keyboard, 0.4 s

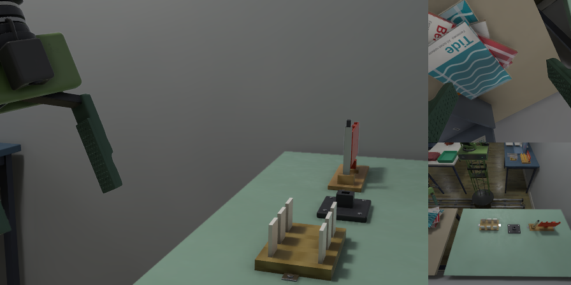R -136 136 470, 38 91 -19, 64 -11 76, 104. Base. Camera 365, 0 18 98, 100 0 0

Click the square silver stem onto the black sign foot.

B 0 7 1.3
